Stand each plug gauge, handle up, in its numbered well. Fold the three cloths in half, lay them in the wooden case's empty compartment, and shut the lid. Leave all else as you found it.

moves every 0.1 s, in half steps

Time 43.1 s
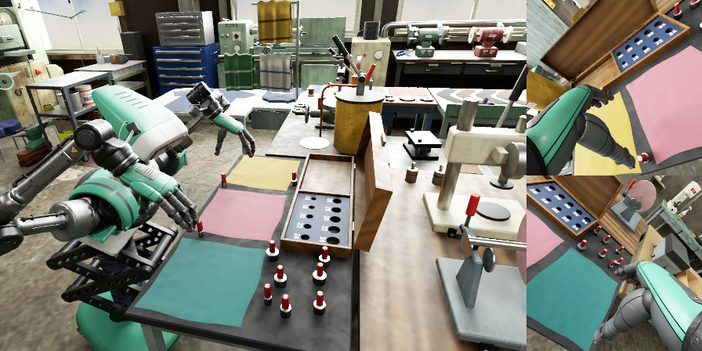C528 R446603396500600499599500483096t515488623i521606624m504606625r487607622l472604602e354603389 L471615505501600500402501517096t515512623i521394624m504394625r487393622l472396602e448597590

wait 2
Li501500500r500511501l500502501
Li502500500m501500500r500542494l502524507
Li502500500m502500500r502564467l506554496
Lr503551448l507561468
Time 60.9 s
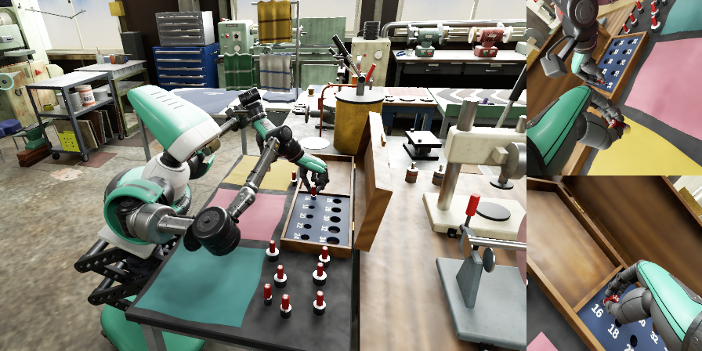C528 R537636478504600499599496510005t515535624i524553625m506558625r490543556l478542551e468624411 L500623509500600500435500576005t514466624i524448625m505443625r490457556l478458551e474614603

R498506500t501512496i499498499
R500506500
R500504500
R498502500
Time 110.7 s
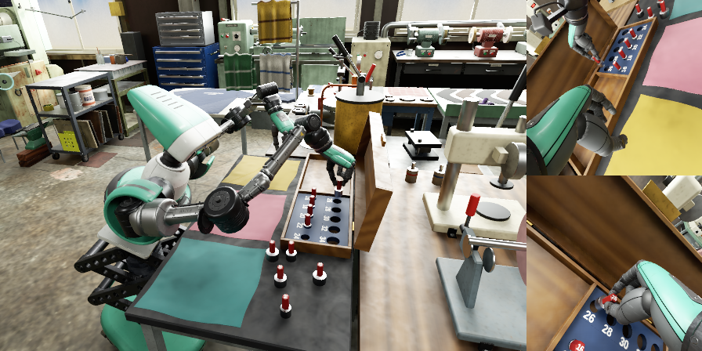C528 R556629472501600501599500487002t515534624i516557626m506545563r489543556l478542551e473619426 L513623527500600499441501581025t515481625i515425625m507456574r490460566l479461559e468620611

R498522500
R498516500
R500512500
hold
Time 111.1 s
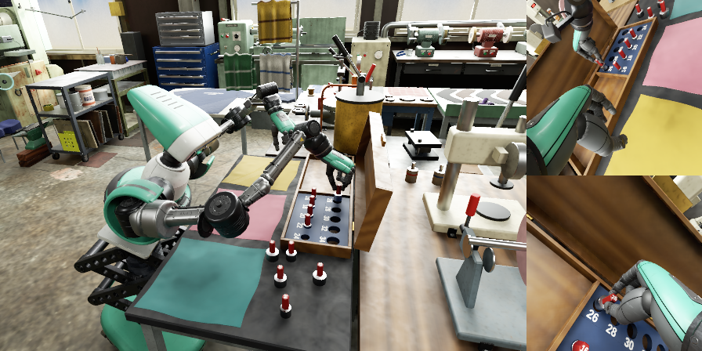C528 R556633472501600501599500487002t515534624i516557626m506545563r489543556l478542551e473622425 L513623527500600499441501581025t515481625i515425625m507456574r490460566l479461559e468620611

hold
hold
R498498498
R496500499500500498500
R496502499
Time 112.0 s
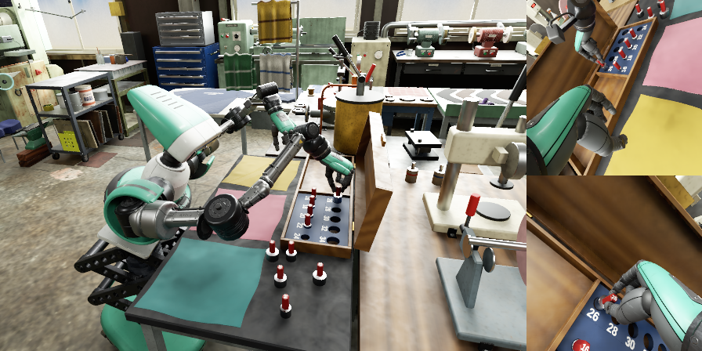C528 R555634472501600501599499487002t515534624i516557626m506545563r489543556l478542551e473623423 L513623527500600499441501581025t515481625i515425625m507456574r490460566l479461559e468620611

R500502500
R500502500t503516494i503482493
R498504500
R498506500
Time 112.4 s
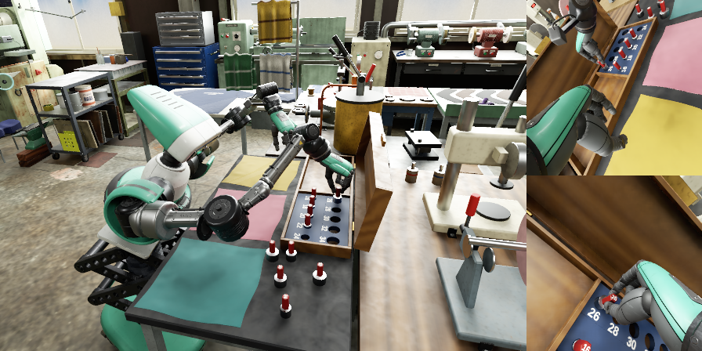C528 R555635472501600501599499487002t516534624i516557625m506545563r489543556l478542551e473623423 L513623527500600499441501581025t515481625i515425625m507456574r490460566l479461559e468620611

R500506500
R500506500
R498506500
R498506500
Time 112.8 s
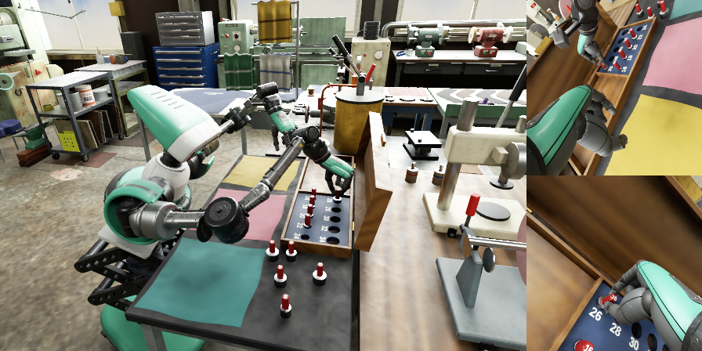C528 R555636472501600501599499487002t516534624i516557625m506545563r489543556l478542551e473624422 L513623527500600499441501581025t515481625i515425625m507456574r490460566l479461559e468620611

R500506500e497496496
R500504500
R498502500
hold
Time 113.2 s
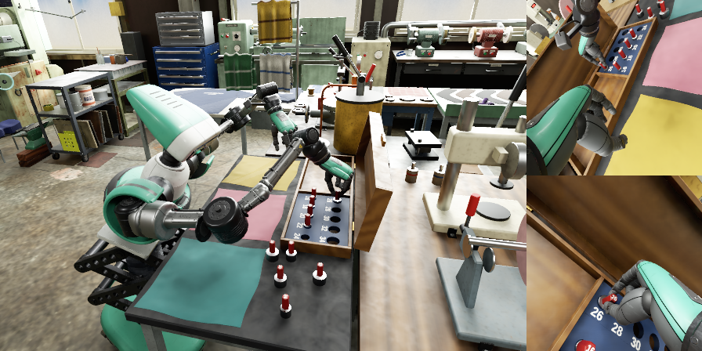C528 R555638472502600501599499487002t516534624i516557625m506545563r489543556l478542551e473624422 L513623527500600499441501581025t515481625i515425625m507456574r490460566l479461559e468620611

R500502500
hold
R500498500
hold
Rt501517494
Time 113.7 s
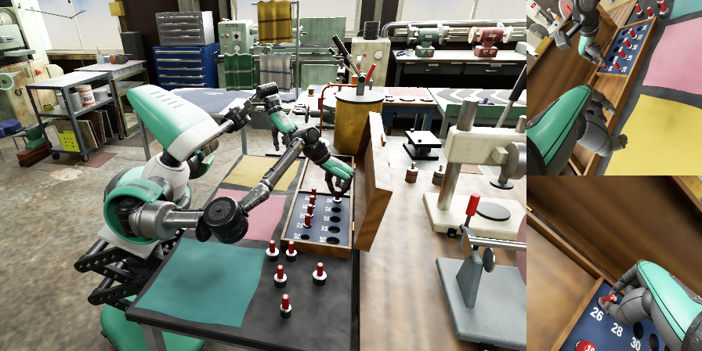C528 R556637472501600501599499487002t516534624i516557625m506545563r489543556l478542551e473624422 L513623527500600499441501581025t515481625i515425625m507456574r490460566l479461559e468620611

hold
hold
hold
Rt501516495i503484493
Rt500508498i501492497
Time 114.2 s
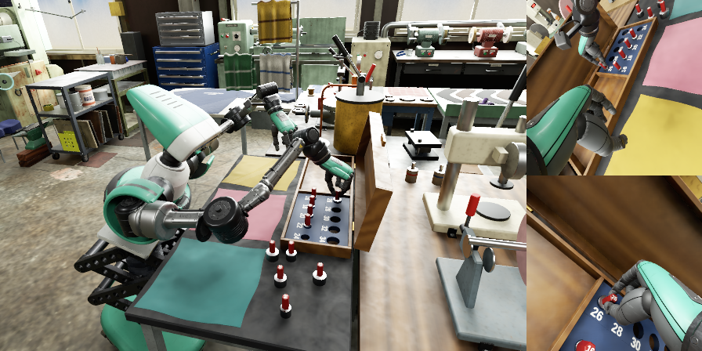C528 R556637472501600501599499487002t516534624i516557625m506545563r489543556l478542551e473624422 L513623527500600499441501581025t515481625i515425625m507456574r490460566l479461559e468620611

Rt500499500i500501500
R500500498
Rt500499500i500501500
Rt500498500i499502500
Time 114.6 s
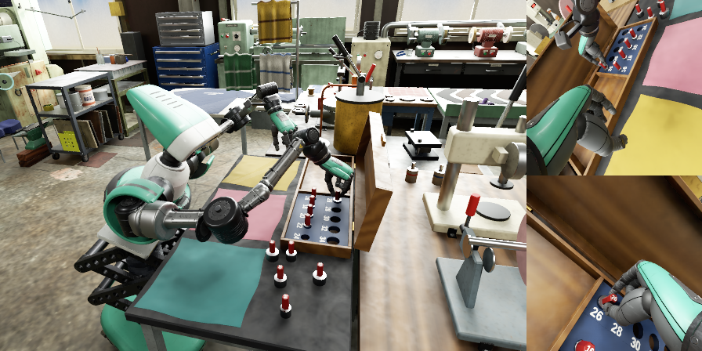C528 R556638472501600501599499487005t516531624i516559626m506545563r489543556l478542551e473624422 L513623527500600499441501581025t515481625i515425625m507456574r490460566l479461559e468620611

Rt500497500i499503500
Rt500494500i499508500m500499504r500499502l500499501
Rt500496500r500498506l501497503
Rt500499500i500504500m500498505r500499504l501498506
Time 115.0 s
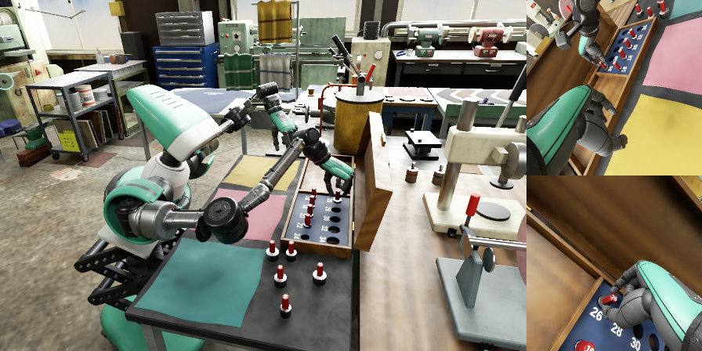C528 R556638472501600501599499487013t516527624i515565626m506544566r490541558l478541552e473624422 L513623527500600499441501581025t515481625i515425625m507456574r490460566l479461559e468620611

Rm500500506r500499507l501499504
R498494500t500496500i500505500m500500505l500500502
R498488500m500501504r500499505l500500502
R498478502
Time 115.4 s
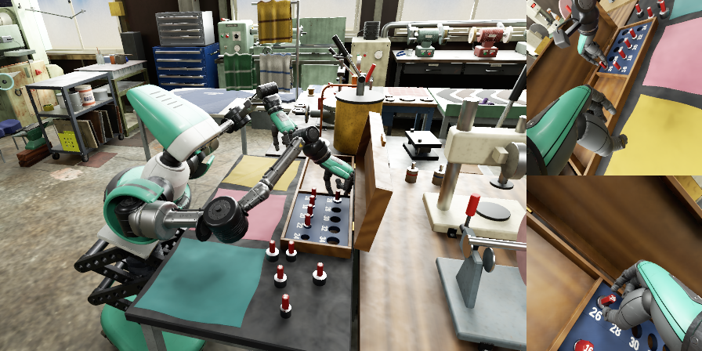C528 R555636472501600501599499487018t515523624i515570626m506543572r490540565l478540557e473624422 L513623527500600499441501581025t515481625i515425625m507456574r490460566l479461559e468620611

R500468500m500500502
R497464496l501500502
R496464490
R491470473500502500500
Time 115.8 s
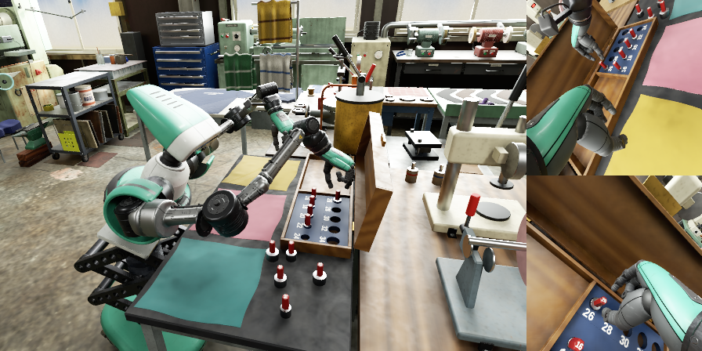C528 R555629470501600501599499487019t515523624i515571626m506543574r490540566l479540559e473620424 L513623527500600499441501581025t515481625i515425625m507456574r490460566l479461559e468620611

R484480450500504500500
R476490431500506500500
R475496423500506500500
R473498421500506502500l500499501e472506442
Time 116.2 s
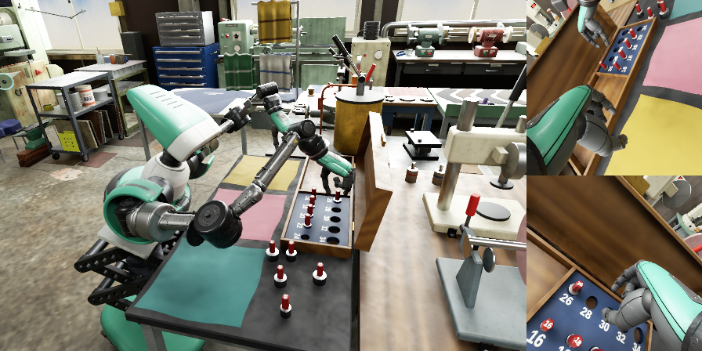C528 R550627456502600501598499483020t515523624i515571626m506543574r490540566l479540559e469621414 L513623527500600499441501581025t515481625i515425625m507456574r490460566l479461559e468620611

R473500421498504502500e468504442
R472500419498504502500
R472500419500506502500
R472498419500506500500
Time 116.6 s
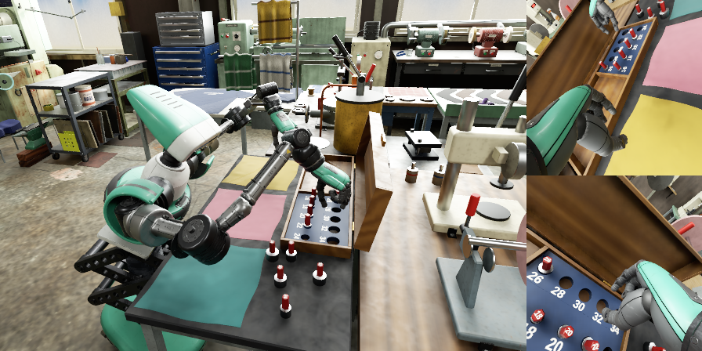C528 R544627439501600501598499479020t515523624i515571626m506543574r490540566l478539560e462623402 L513623527500600499441501581025t515481625i515425625m507456574r490460566l479461559e468620611

R475500421500506500500
R475500421500506502500
R472500419498506502500
R473500421498504500500e457504460
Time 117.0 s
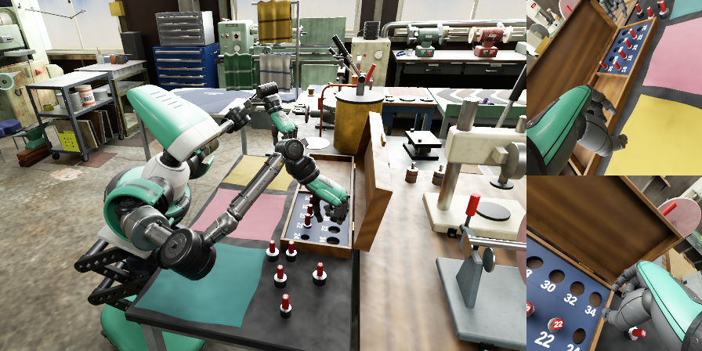C528 R538628422500600500597500475020t515523624i515571626m506543574r490540566l478539560e455626393 L513623527500600499441501581025t515481625i515425625m507456574r490460566l479461559e468620611

R475502423500504500500
R479508435500504500500
R484522452500504502500
R491530471
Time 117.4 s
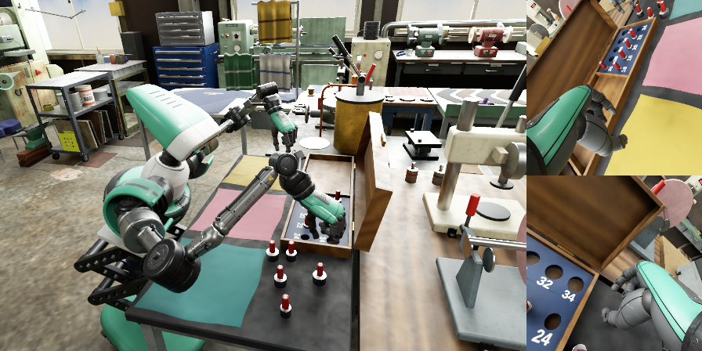C528 R534631409500600501596500472020t515523624i515571626m506543574r490540566l478539560e447628387 L513623527500600499441501581025t515481625i515425625m507456574r490460566l479461559e467620611

R496536487
R497534496
R498532500
R498526500
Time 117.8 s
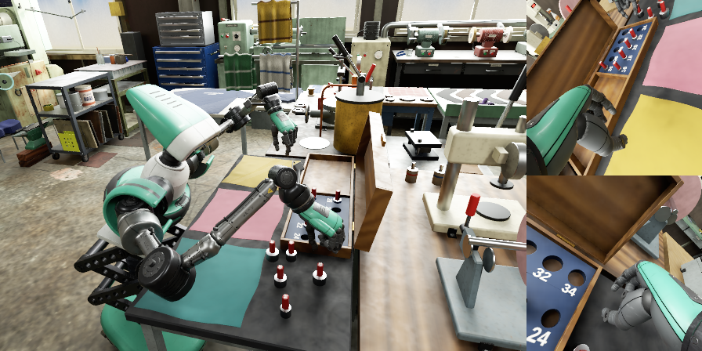C528 R534638408500600500596500472020t515523624i515571626m506543574r490540566l478539560e444632384 L513623527500600499441501581025t515481625i515425625m507456574r490460566l479461559e467620611

R500518500
R500510500
hold
hold
R500496500
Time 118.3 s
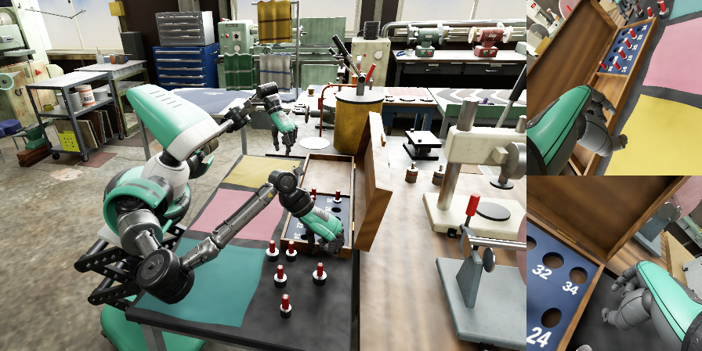C528 R534640408500600500596500472020t515523624i515571626m506543574r490540566l478539560e443633384 L513623527500600499441501581025t515481625i515425625m507456574r490460566l479461559e467620611

R500492500
R498486500
R498478500
R498470498
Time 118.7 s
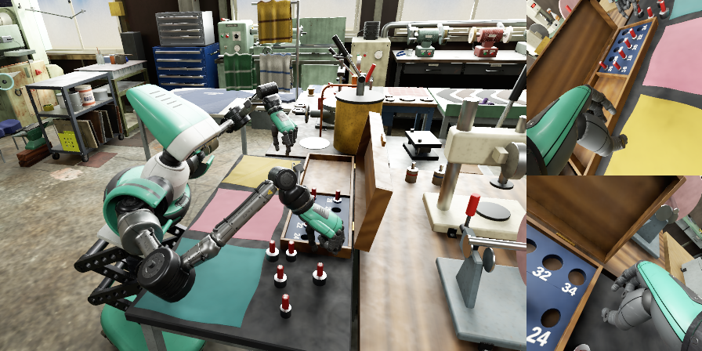C528 R534637408500600500596500472020t515523624i515571626m506543574r490540566l478539560e444632384 L513623527500600499441501581025t515481625i515425625m507456574r490460566l479461559e468620611

R496470490
R493474483
R489486469
R485494460498498498500e477496486
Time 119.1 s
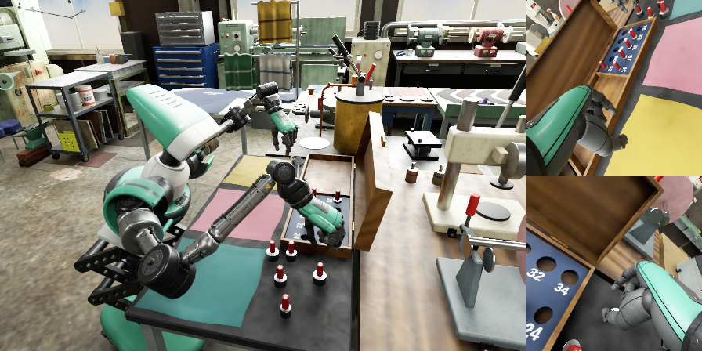C528 R533632405500600500596500472020t515523624i515571626m506543574r490540566l478539560e443630384 L513623527500600499441501581025t515481625i515425625m507456574r490460566l479461559e467620611

R483500456498496498500e471498483
R483504458500496500500
R486512466
R492520475
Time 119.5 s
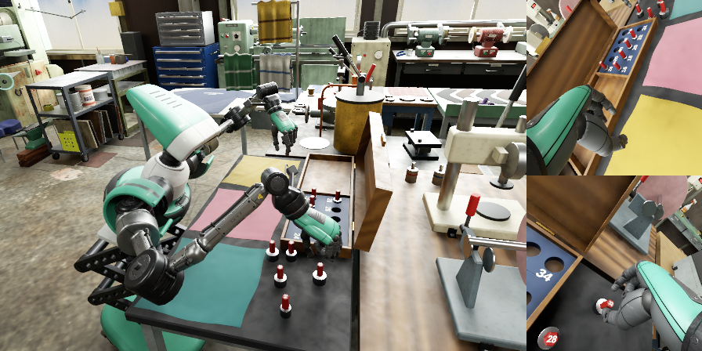C528 R529634396500600500597500474020t515523624i515571626m506543574r490540566l478539560e438631381 L513623527500600499441501581025t515481625i515425625m507456574r490460566l479461559e468620611

R496524487
R497524496
R498520500
R500512500
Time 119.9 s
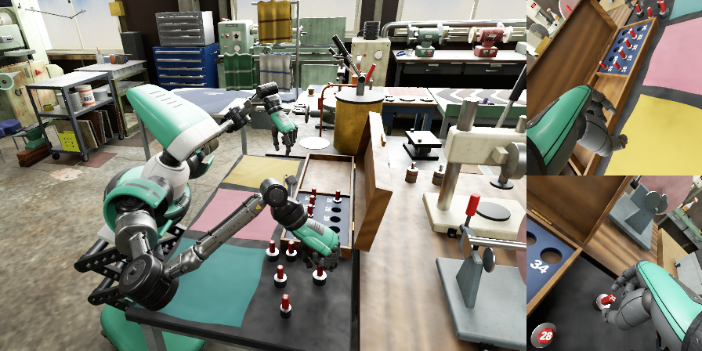C528 R529639394500600500597500474020t515523624i515571626m506543574r490540566l478539560e435633380 L513623527500600499441501581025t515481625i515425625m507456574r490460566l479461559e468620611

hold
hold
hold
R500502500t500505500i500494500
hold
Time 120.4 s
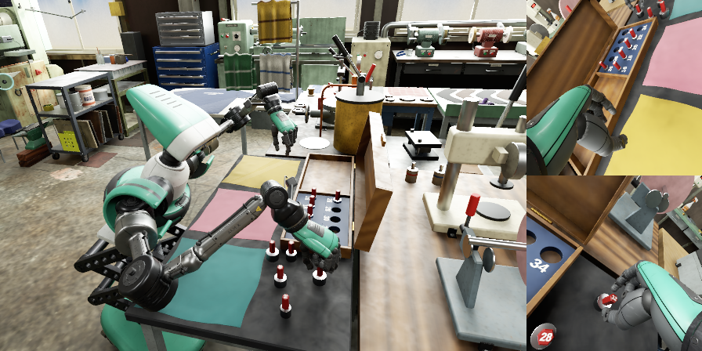C528 R529640394500600500597500474016t515525624i515569626m506543574r490540566l478539560e435633379 L513623527500600499441501581025t515481625i515425625m507456574r490460566l479461559e468620611

R500502500i500494500
Rt499504500i500494500
Rt499504500i500494500
Rt500504500i501494500
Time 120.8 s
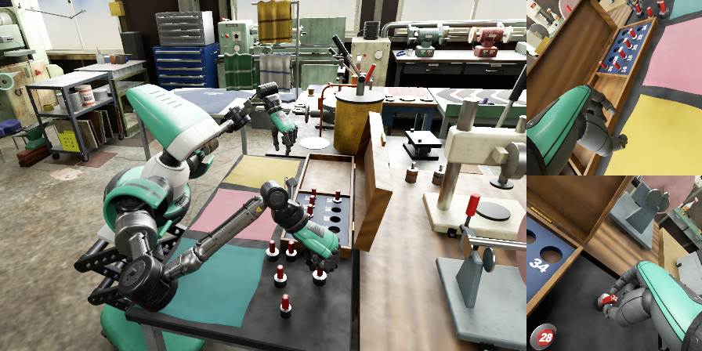C528 R529640394500600500597500474007t515530624i515561626m506543574r490540566l478539560e435633379 L513623527500600499441501581025t515481625i515425625m507456574r490460566l479461559e468620611

Rt500504500i501493500
Rt500504500i501494500
Rt500504500i500498499
R500498500t501504499i501494498l501500499
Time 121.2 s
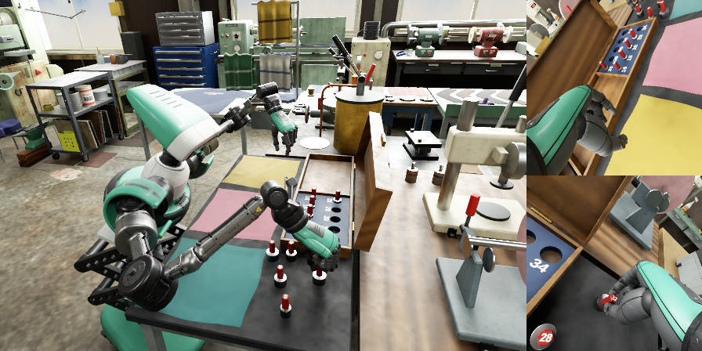C528 R529640394500600500597500474003t515532625i516558626m506543574r490540566l478539560e435633379 L513623527500600499441501581025t515481625i515425625m507456574r490460566l479461559e468620611

R500492500t501510497i502488496m500500498r500501498l501501498
R500482500t501516494i503482493m500500497r500500497l501500497
R498468500t502517494i503482493m500500497l501500497
R498458500t502518494i503481493m500500497r500500497l501500497
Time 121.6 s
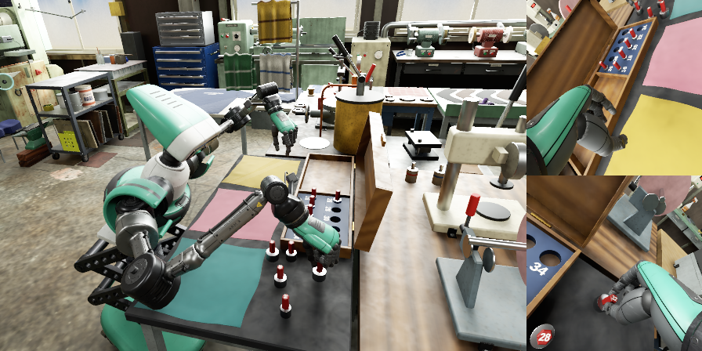C528 R529635394500600500597500474002t515533624i517556626m506543571r490540563l479539557e436632380 L513623527500600499441500581025t515481625i515425625m507456574r490460566l479461559e468620611

R500446502i503482493m500500497r500500497
R501438504m500500497l500500498
R504438513m500500497r500500497l500500498
R509446529e530468521
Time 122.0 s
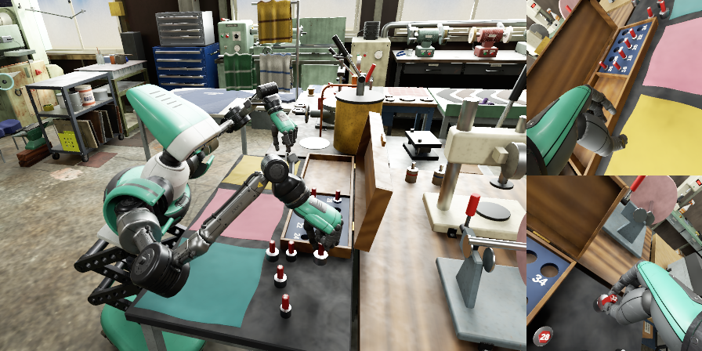C528 R530625395500600500597500474002t515533624i517556626m506544568r490540561l479539554e441628383 L513623527500600499441501581025t515481625i515425625m507456574r490460566l479461559e468620611

R518464548498498500500m500500497r500501497l500501498e530474523
R525480563
R529492574500498500500m500500497r500501498l500501498
R529496578
